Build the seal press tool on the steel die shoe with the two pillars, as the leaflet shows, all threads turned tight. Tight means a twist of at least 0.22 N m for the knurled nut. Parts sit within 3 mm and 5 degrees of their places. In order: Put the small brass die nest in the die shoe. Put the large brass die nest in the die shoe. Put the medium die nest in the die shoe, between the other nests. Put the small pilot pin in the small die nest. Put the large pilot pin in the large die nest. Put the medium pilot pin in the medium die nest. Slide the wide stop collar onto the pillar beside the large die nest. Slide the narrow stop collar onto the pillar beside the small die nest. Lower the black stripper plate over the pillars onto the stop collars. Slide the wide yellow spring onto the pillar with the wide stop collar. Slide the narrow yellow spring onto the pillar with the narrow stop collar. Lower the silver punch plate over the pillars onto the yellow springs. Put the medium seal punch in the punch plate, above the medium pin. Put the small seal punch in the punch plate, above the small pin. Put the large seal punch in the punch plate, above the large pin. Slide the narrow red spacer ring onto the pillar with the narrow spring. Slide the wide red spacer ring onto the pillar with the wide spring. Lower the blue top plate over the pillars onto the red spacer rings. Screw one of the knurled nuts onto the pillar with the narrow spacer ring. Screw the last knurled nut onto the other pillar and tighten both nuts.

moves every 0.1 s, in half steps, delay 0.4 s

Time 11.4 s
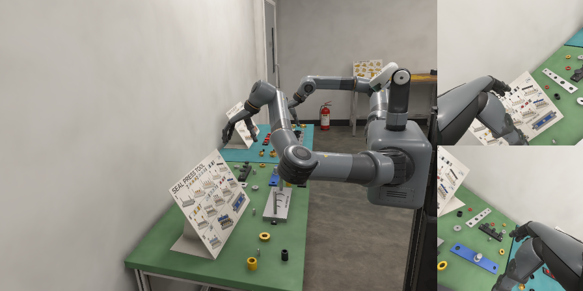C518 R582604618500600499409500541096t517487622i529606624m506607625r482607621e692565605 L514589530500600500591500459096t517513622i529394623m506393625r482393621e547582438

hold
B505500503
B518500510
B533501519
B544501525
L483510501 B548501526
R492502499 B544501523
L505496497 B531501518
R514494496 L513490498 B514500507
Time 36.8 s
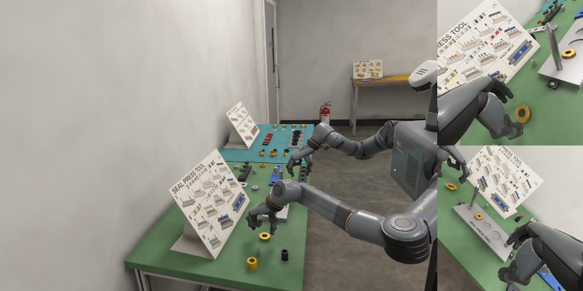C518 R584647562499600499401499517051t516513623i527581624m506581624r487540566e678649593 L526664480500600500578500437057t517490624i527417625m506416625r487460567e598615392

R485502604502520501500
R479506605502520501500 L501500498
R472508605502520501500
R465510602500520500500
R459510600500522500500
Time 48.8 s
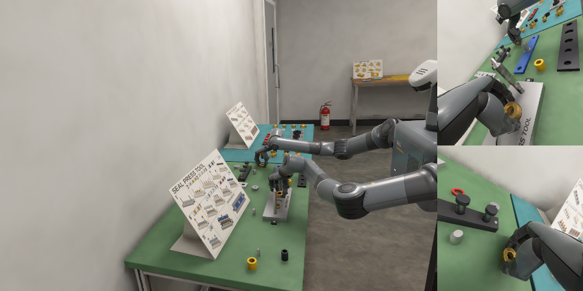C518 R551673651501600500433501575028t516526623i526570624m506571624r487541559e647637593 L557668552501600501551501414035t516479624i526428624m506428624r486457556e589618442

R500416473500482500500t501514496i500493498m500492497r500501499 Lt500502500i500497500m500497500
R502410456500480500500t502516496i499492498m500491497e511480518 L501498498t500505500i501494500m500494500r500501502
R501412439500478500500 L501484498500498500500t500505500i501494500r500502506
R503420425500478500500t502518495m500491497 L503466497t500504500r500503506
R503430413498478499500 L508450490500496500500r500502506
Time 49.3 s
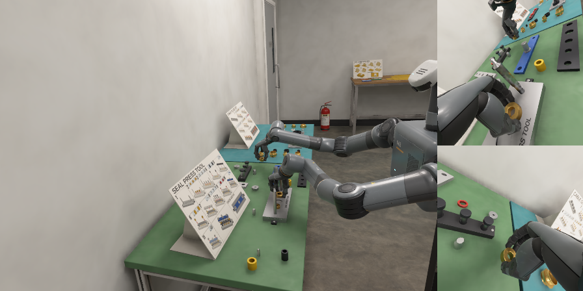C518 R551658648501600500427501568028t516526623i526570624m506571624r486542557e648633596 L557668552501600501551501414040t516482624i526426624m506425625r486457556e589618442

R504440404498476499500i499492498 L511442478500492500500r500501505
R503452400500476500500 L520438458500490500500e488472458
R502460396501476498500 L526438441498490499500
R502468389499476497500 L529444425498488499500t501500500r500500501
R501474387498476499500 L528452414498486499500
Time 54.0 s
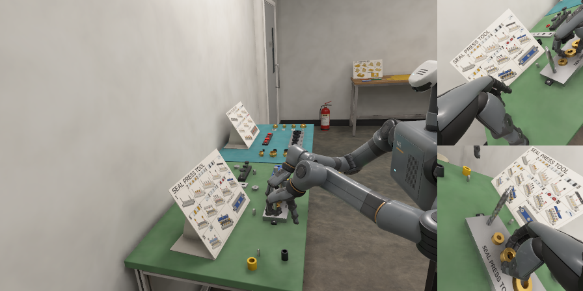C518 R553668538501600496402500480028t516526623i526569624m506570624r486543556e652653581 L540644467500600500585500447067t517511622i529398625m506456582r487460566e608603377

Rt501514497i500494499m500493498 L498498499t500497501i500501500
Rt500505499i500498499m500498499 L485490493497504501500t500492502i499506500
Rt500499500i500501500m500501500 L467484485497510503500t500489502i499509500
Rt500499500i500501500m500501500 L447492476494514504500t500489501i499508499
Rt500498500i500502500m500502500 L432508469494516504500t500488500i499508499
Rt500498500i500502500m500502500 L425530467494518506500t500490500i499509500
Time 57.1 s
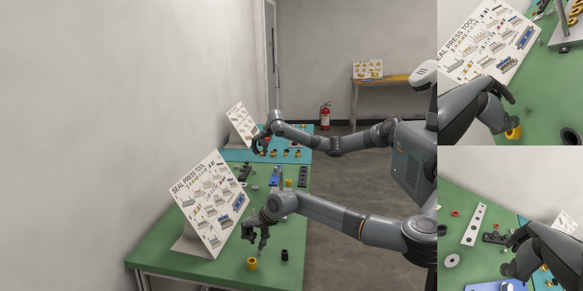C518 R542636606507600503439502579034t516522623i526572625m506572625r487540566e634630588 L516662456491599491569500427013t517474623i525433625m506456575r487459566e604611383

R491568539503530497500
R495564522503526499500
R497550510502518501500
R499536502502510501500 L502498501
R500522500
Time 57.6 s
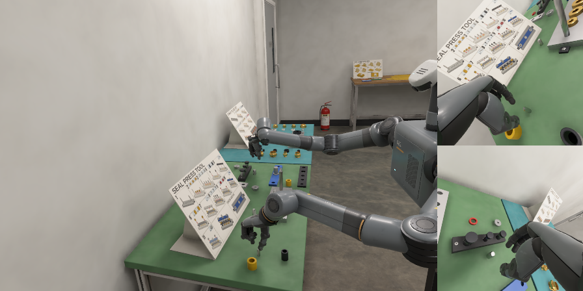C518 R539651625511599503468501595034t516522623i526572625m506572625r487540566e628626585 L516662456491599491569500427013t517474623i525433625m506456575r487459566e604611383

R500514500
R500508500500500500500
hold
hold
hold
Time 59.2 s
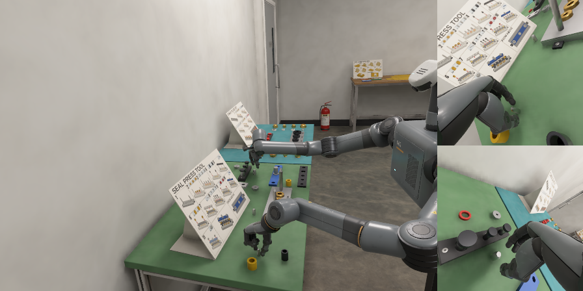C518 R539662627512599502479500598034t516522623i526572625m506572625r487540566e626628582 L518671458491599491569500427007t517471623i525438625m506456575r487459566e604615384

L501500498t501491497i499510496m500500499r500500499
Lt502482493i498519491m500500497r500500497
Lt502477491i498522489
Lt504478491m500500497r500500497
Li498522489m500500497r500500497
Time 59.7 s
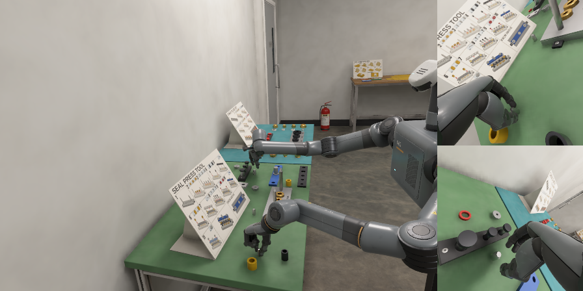C518 R539662627512599502479500598034t516522623i526572625m506572625r487540566e626628582 L518671459491599492569500427001t517467623i524442625m506456575r487459566e604615384

Lt508479492m500500497r500500497
L500496500t508484494i499517492m500500497r500500497
L500484500t508491497i499510496m500500497r500500497
L502468501500502500500t508495499i500506498m500500497e497478495
L509450505500508500500i500505498m500500497r500499497
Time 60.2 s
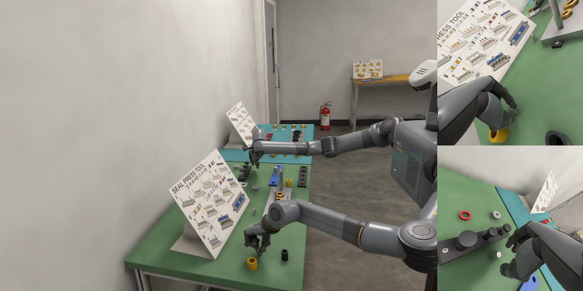C518 R539662627512599502479500598034t516522623i526572625m506572625r487540566e626628582 L518671458491599492569500427000t513463622i524445623m506456570r487459562e604615384

L518436508500514500500t504494499m500500497
L535430516500518500500m500499498r500499499
L552426527500520500500t501491498i499509497r500498499
L565432538498522499500t501490497i499510497
L571436548498522499500t501488496i499512495r500499500
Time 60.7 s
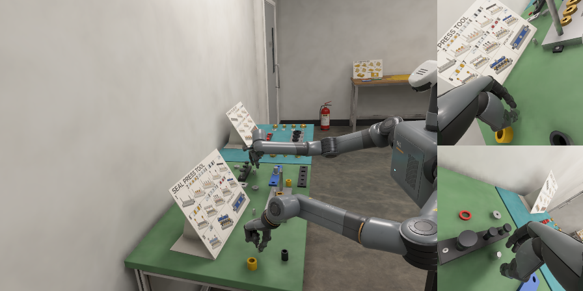C518 R539662627512599502479500598034t516522623i526572625m506572625r487540566e626628582 L519663459491599492566500425000t518466623i524444624m506456565r487459557e604610382

L572446557501522498500t502487496i499513495
L569452565501522498500t503486495i499514494
L564458575501524498500i499514494
L557464584501524498500e470492534
L548470591501522498500t504487496i499513495e460494550
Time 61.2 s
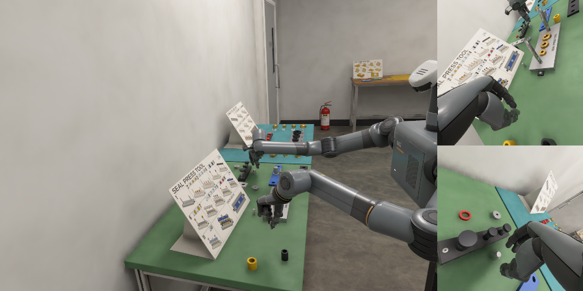C518 R539662627512599502479500598034t516522623i526572625m506572625r487540566e626628582 L535645469489599493550500414000t516465623i524444624m506455564r486457556e605603380

L538476597500522500500t504488496e457500560
L525482598500522500500e456504572
L513486601500522500500t504489497i499512495e457502581
L499492605500524500500e460502592
L487500605502524501500t503490497i499511496e463500600
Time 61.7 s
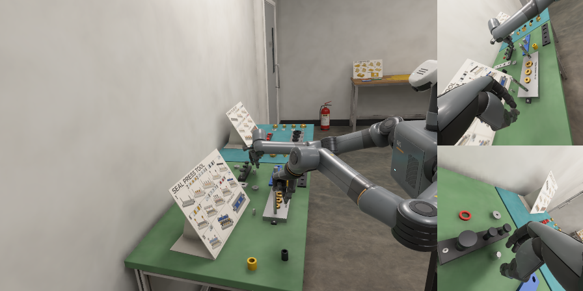C518 R539662627512599502479500598034t516522623i526572625m506572625r487540566e626628582 L550635491489599496531500405000t516465623i524444624m506455564r486457556e597601391

L477516598502522501500t503490497i499510496
L471534583502520501500t503491497
L478562548502512501500t503491498i499509497
L492590512t503492498
R501498496 L499590496t503491498
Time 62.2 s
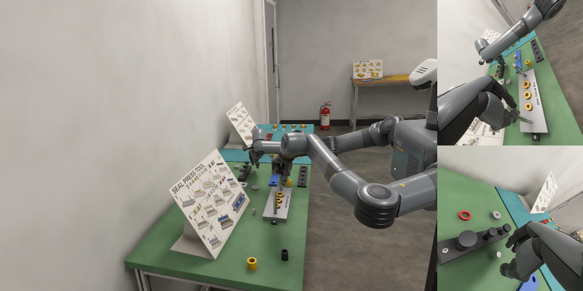C518 R539662627512599502479500598034t516522623i526572625m506572625r487540566e626629582 L551633519488599498509499400000t517465623i524444625m506455564r486457556e587602416

L501576496t502493498i499508497
L501556498t502494498i499506497
L500540500t502496499i499505498m500500501r500501501
L500522500i499504499m500501502r500501502
L501512498t502492498i499507497
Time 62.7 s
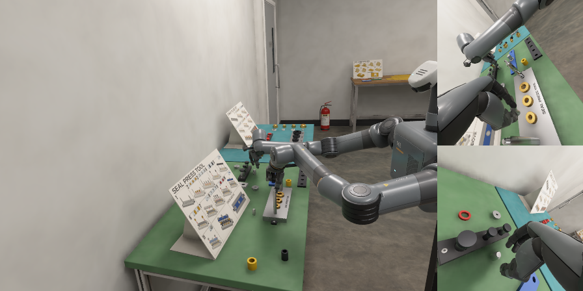C518 R539662627512599502479500598034t516522623i526572625m506572625r487540566e626628582 L548652528489599499502500400000t517466623i524444625m506455564r486457556e587611422

R502498501 L500506500t502490497i499509496
R500500500 L500504500t502492498i499508497m500499499r500500499
Lt502491497i499509497
Lt502489497i499511496m500499498
hold
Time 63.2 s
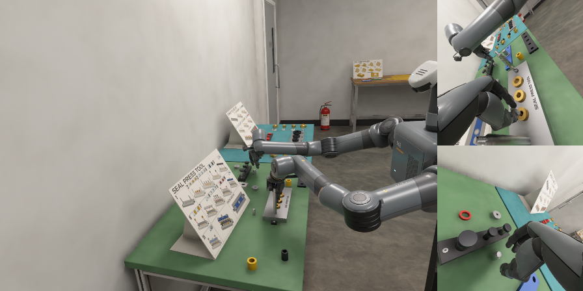C518 R539662627512599502479500598034t516522623i526572625m506572625r487540566e626628582 L547660527488599500502500400000t517466623i524444625m506456565r487458558e588614422

R501498498 Lt502491497i499510496r500499499
Li499509497
Lt503492498i499508497
R497502501 Lt503493498
R489516501 L498504499
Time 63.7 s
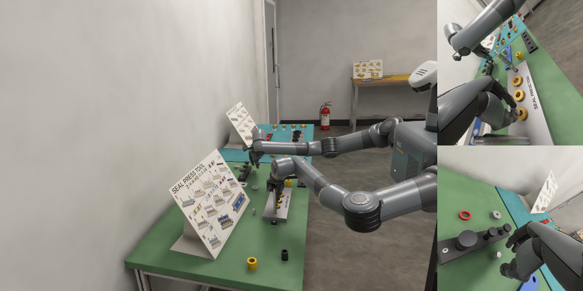C518 R539662627512599502479500598034t516522623i526572625m506572625r487540566e626628582 L547661527488599500502500400000t517465623i524444625m506455563r487458557e588615422

R479530500 L498508499i499507497
R483538501 L498510499e500496500
R494538500t500503500i500498500m500497500 L500510500t502492498
R500526500500502500500t500509500i499492500m500491500 L500508500t502490497i499510496
R502512501t500511500i499489500m500489500 L502508501t502488497i499511496
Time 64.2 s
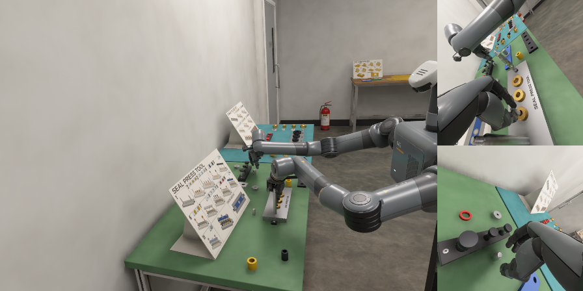C518 R537664627512599502479500598034t516522623i526572625m506572625r487540566e623627579 L547661527488599500502500400000t517466623i524444625m506455563r486457556e588615422

Rt501504499i500498500m500498499 L501510498i499512495
Rt502513496i500494498m500494497r500500498 L501514498
Rt503523492i499489496m500489495r500500497 Lt503490497i499512495
Rt503527490i499486496m500486495r500500497 L499512497t503491497i499510496
Rr500500497 Lt503492498
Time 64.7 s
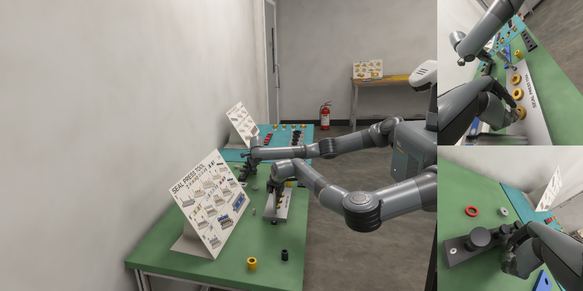C518 R536671627513599502480501598017t516530624i525564625m506563625r487540566e622628577 L547663528488599500502500400000t517465623i524444625m506455563r486457556e588615422

Rt502523490i499488496m500487494r500500497 Li499509497
Rr500500497 Li499510496
Rt502520491i499489496m500488494r500500497 Lt504491497
Rt501518493i499490497m500488495
Rt501517494i499491497m500489496r500501497
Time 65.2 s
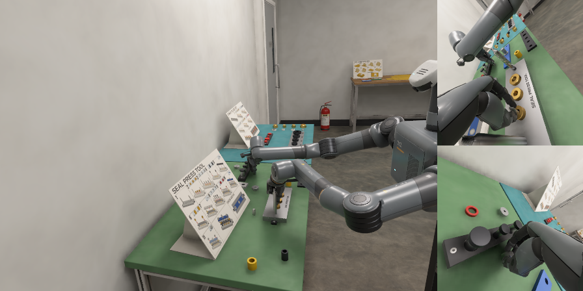C518 R536671627512599502480500598009t518536622i525562624m506562624r487540562e622628577 L547664528488599500502500400000t516465623i524444624m506455563r486457556e588615422

Rt501517494m500490496 Lt504490497i499512495
Rt501516494i499492497 Lt504488497i499514495
R497504501t501515495i500493498m500491496r500501499 Lt504487496i499515494
hold
Ri500494498r500501499 Lt504488497i499513495
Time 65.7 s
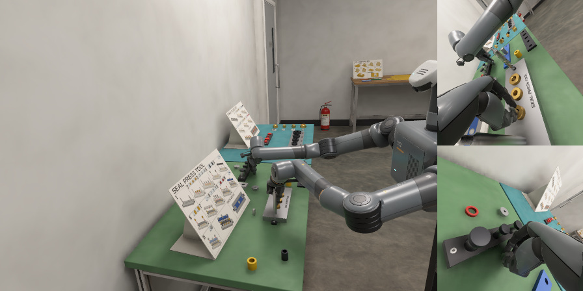C518 R536671627512599502480500598010t518535622i525561624m506562624r487541558e622628577 L547664528488599500502500400000t516465623i524444624m506455563r486457556e588615422

Lt504490497i499511495
Lt504491498i499510496
Lt504493498i499509497
L498510499
L498514499i499509497
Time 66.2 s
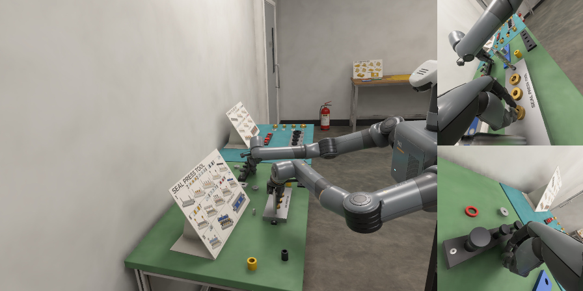C518 R535671627512599502480500598010t517535623i525561624m506561624r486542556e622627577 L547664528488599500502500400000t516465623i524444625m506455563r486457556e588615422

L499514497t503494499i499508497
Lt502495499i499507497
Lt501495499m500501501r500501501
Lt501496499i499506498m500501502
Lt501495498r500501502
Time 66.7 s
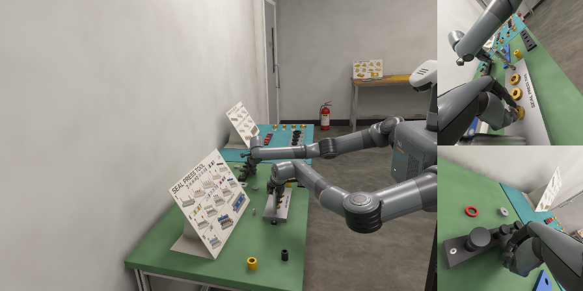C518 R536671627512599502480500598010t517535623i525561624m506561624r486543556e622627577 L548665528488599500502500400000t518465623i524444625m506455563r486457556e588616422

L498500499500500500500t501494498
hold
hold
hold
R500488500 Lt501497499i500504498
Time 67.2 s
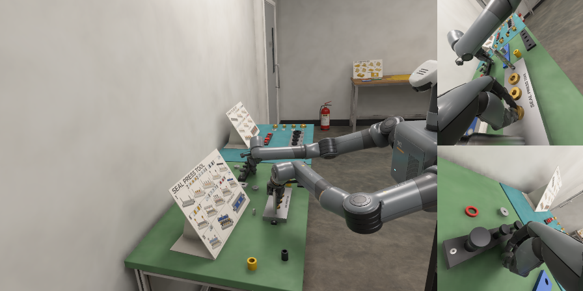C518 R535671627512599502480500598010t517535623i525561624m506561624r486543556e622627577 L548665528488599500502500400000t518466623i524444625m506456565r487458558e588616422

R500470500 Lt500499500i500501500
R500450500500498500500 L500502500t500501500i500499500
R501436498500494500500 Lt500501500i500498500
R502424492500484500500 Lt500502500i500497500
R504418482500472500500 L500498500t500502500i500497500
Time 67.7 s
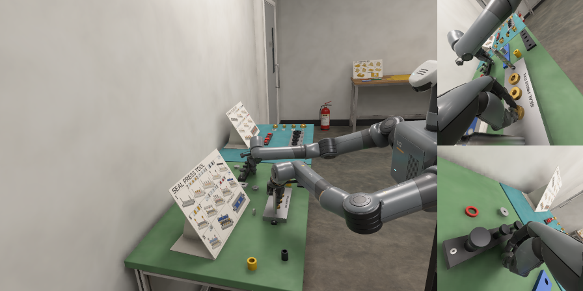C518 R535669627513599502480501598010t517535623i525561624m506561624r486543556e622627578 L547665528488599500502500400000t518466623i524444624m506456565r487458558e588616422

R510416470501466498500 L500486500t500504500i501493501m500500503r500501502
R515418454501464498500 L500468500t500503500i501493500m500500506r500501505
R517428440500464500500 L501444498500496500500i500496500m500500506r500501505
R520436431500464500500e525506521 L504426493500490500500i500499500m500500505r500501505
R523448421498466499500 L518418478499480497500m500500504
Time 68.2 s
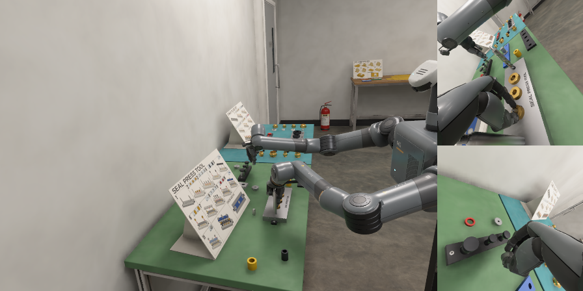C518 R536651625512599504465500594010t517535623i525561624m506561624r486543556e626625584 L547665528488599500502500400004t517469624i525441625m506456565r487458558e588616422

R525458416499466497500 L529414461499470496500r500500502
R527468410501464498500 L538422443501466496500
R527476406500464500500 L541428427501464496500r500500501
R527486406498464499500 L538440416500462494500e525470418
R527494406498464499500 L532448409500462494500e531468418
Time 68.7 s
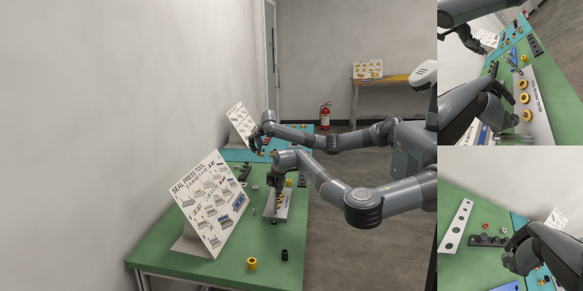C518 R541633607510599508437500577010t517535623i525561624m506561624r486543556e633628588 L550647525489599499513500401009t517472624i525435625m506456574r487460565e587608416

R527504406498464499500 L521454402501464496500e541468414
R527512406499464497500 L510458398501464496500
R526520407499464497500 L492466396500464494500
R527532412498464499500e519528494 L473472396502464494500
R525544418498464499500 L451482404502464494500
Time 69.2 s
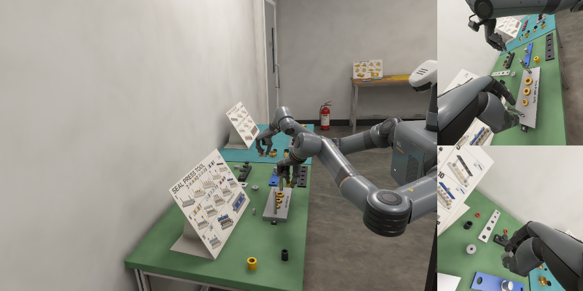C518 R548629582506599512414499552010t517535623i525561624m506561624r486543556e636635587 L559630503493600497546501411009t517472624i525436625m506456575r487460566e595600394

R522556427500464500500 L437490414501464496500
R516570444498466499500 L431500433501468496500
R513578460498468499500t500516494 L434508451501472498500
R507576479498476499500 L454516472501480498500
R505570491500484500500 L475520488500488500500
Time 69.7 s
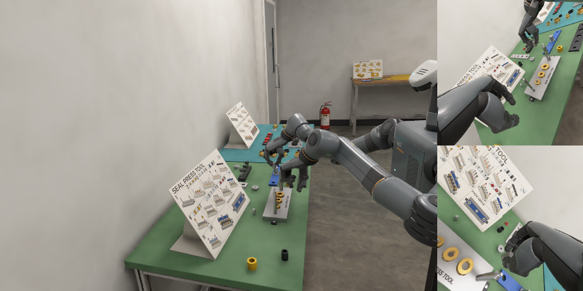C518 R555637559502599513402499520010t517535623i525561624m506561624r486543556e642643585 L553622476498600498573500432009t517472624i525436625m506456575r487460566e607594378

R503552499 L490518497
R502534501 L496512499
R500520500
R500512500 L498502499
R500506500
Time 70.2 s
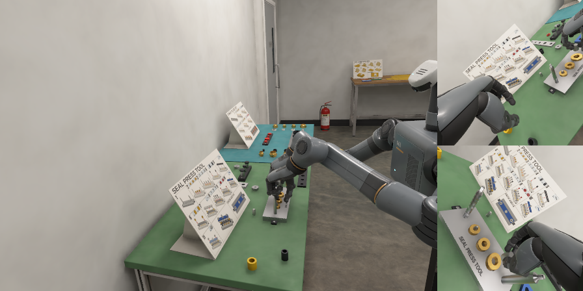C518 R558656551499599513400500498010t517535623i525561624m506562624r486543556e653650585 L540626467500600499585500447009t517472624i525436625m506456575r487460566e607596378

hold
R500500500
hold
hold
hold
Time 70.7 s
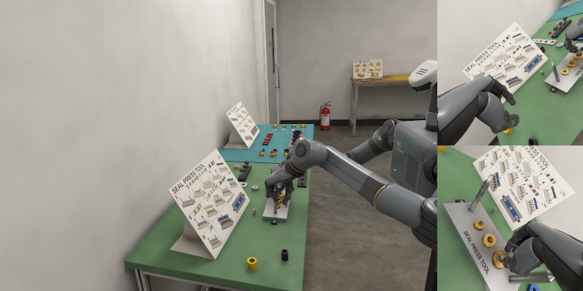C518 R558661551499599513400499498010t517535622i525561624m506562624r486543556e654651585 L540627467500600499585500447009t517472624i525436625m506456575r487460566e607596378

hold
R500498500
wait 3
R503502499499498502500t502516494m500490495
R503504497499498504500
R503508499
R503510499
R501508498t501517493m500489495
R500508500
R500510500
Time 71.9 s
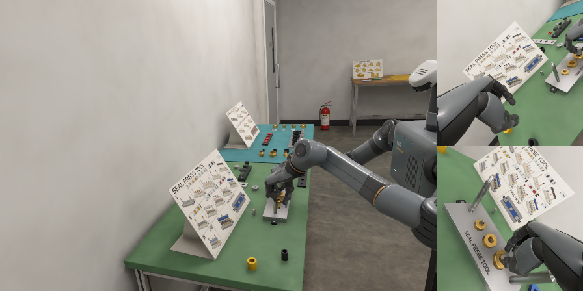C518 R558661551497599512400498497010t517535622i525561624m506562624r486543556e656651585 L540627467500600499585500447009t517472624i525436625m506456575r487460566e607596378

R502512501t502518493i500493498
R500508500t502519493m500488495
Ri500492498
hold
hold
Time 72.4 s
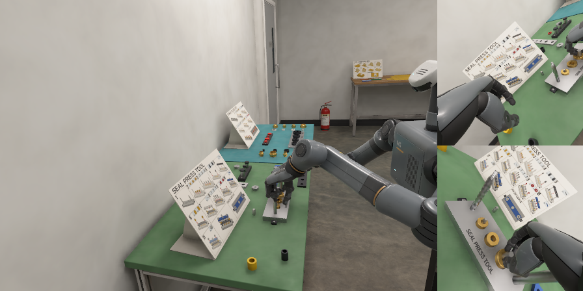C518 R558664551497599512400498497010t517535622i525561624m506562624r486543556e657652585 L540627467500600499585500447009t517472624i525436625m506456575r487460566e607596378

Lt499501500i500498500m500500501
Lt499510502i501488503m500499512
Lt499524502i502475502m500490532
Lt500531500i503465498m500462545
Lt501531496m500441534
Li502484496m500457516
